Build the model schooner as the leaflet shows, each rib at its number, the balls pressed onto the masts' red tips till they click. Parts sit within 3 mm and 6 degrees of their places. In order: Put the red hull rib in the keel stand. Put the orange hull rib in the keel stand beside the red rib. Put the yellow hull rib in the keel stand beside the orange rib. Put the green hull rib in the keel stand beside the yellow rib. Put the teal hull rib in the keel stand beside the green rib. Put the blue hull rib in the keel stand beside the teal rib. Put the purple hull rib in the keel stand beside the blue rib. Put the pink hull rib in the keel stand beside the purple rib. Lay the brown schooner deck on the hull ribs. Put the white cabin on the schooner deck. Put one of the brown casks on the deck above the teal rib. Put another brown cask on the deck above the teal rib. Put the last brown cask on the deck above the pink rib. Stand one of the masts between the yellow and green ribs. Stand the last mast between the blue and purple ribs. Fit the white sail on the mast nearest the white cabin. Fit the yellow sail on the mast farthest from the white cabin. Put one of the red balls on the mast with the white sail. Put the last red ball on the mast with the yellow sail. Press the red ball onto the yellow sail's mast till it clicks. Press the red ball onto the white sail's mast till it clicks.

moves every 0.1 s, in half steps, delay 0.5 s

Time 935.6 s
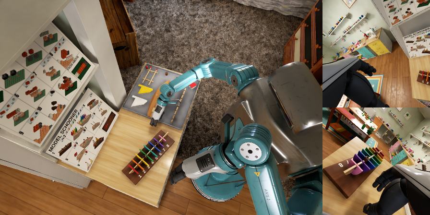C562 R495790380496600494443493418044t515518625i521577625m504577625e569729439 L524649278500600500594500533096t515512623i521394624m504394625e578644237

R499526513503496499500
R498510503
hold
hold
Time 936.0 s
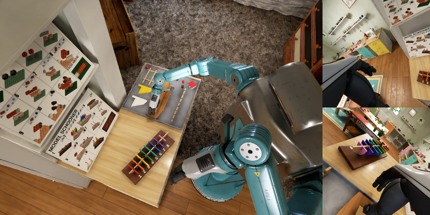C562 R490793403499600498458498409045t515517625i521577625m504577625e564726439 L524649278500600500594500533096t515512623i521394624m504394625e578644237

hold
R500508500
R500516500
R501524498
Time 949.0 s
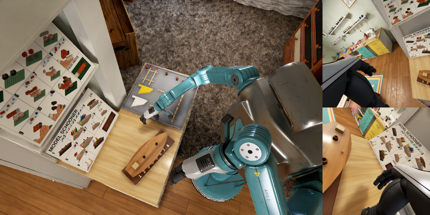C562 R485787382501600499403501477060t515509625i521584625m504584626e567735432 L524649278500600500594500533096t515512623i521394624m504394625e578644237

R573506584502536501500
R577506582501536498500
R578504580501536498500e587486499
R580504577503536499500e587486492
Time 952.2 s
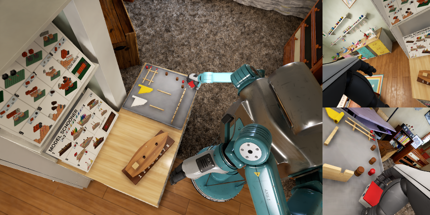C562 R558811464500600501442499581060t515509625i521584625m504584626e635732423 L524649278500600500594500533096t515512623i521394624m504394625e578644237

Rt500504500i500495500m500494500
Rt500504500i500495500m500494500
Rt500504500i500495500m500494500
Rt500504500i500495500m500494500
Rt500499500i500495500m500499500
Rt500501500i500499500m500498499
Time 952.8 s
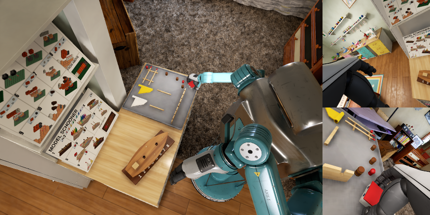C562 R558811464500600501442499581054t515512625i521581626m504580626e635732423 L524649278500600500594500533096t515512623i521394624m504394625e578644237

Rt500507499i500497499m500497499
Rt501513498i500495499m500496499
Rt501516497i500492498m500495498
Rt501514498
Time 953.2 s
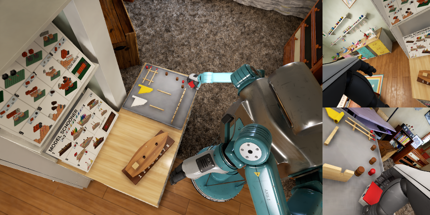C562 R558811464500600501442499581044t515515625i521575626m504574626e635732423 L524649278500600500594500533096t515512623i521394624m504394625e578644237

Rt501514498i500491498m500493498
hold
hold
hold
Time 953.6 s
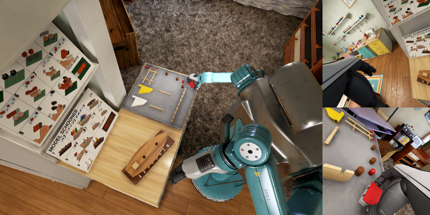C562 R558811464500600501442499581042t515516624i521573625m504573626e635732423 L524649278500600500594500533096t515512623i521394624m504394625e578644237

hold
hold
hold
hold
hold
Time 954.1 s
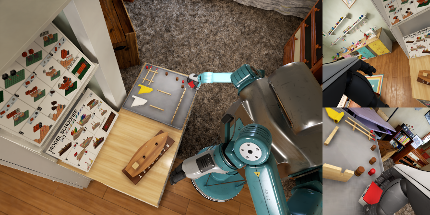C562 R558811464500600501442499581041t516517624i522573625m504573625e635732423 L524649278500600500594500533096t515512623i521394624m504394625e578644237

R500496500
R500470496500498500500
R497444486500494500500
R488434458500486500500
R479438426500480500500e520476505
R474452405500474500500e513484501
R470466395498470499500
R469478392498468499500
R468484391500466500500
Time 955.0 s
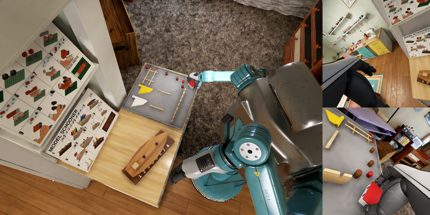C562 R557805463500600501440499580041t516517624i522573625m504573625e637730424 L524649278500600500594500533096t515512623i521394624m504394625e578644237

R469486390500466500500
R469488390498466499500
R468488391498468499500e470524503
R468488391500466500500e465528504
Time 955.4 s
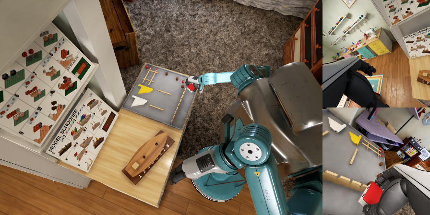C562 R552795445500600501427499568041t516517624i522573625m504573625e641726424 L524649278500600500594500533096t515512623i521394624m504394625e578644237

R465488392499466502500e458534500
R463490391497466501500
R459488393498466499500
R456488396498466499500
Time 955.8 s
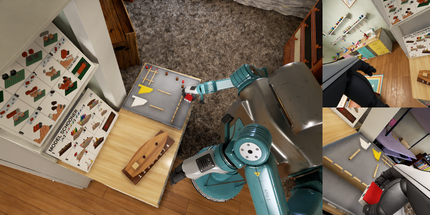C562 R547792425501600502414500551041t516517624i522573625m504573625e638730423 L524649278500600500594500533096t515512623i521394624m504394625e578644237

R448488401500468500500
R443490402500468500500
R439488404498466499500
R435488407498466499500
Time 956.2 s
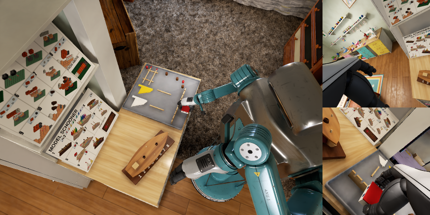C562 R539789399500600501403499526041t516517624i522573625m504573625e629737422 L524649278500600500594500533096t515512623i521394624m504394625e578644237

R430488411498466499500t500514498i499491499m500494499
R426488413497466501500
R422488417499466502500
R418490420500466500500
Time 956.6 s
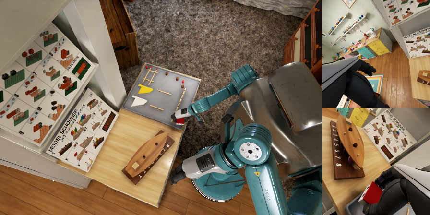C562 R530787380500600502400500505041t516517624i522573625m504573625e613748418 L524649278500600500594500533096t515512623i521394624m504394625e578644237

R417488421498466499500
R417488421497466501500
R417488421497468501500
R417490421499468502500
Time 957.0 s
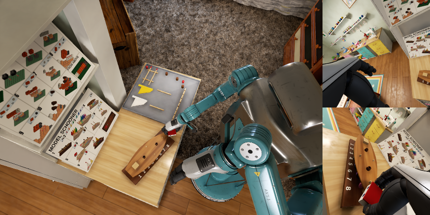C562 R514785358500600501403501477041t515517624i521573625m504573626e591753410 L524649278500600500594500533096t515512623i521394624m504394625e578644237

R416492423499466502500
R416496423498468499500
R417502421498472499500
R420508423499478502500e423432430
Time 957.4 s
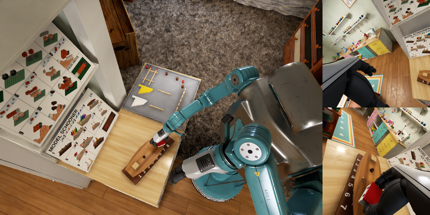C562 R497782341500600501411501454041t515517624i521573626m504573626e569752400 L524649278500600500594500533096t515512623i521394624m504394625e578644237

R437522438499486502500e442438441
R456530461499492502500
R479524480
hold
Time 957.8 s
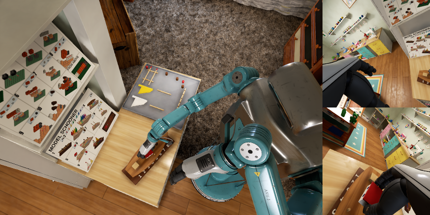C562 R479781325500600501425501434041t515517624i521573626m504573626e550743387 L524649278500600500594500533096t515512623i521394624m504394625e578644237

hold
hold
hold
R498506499496496500500
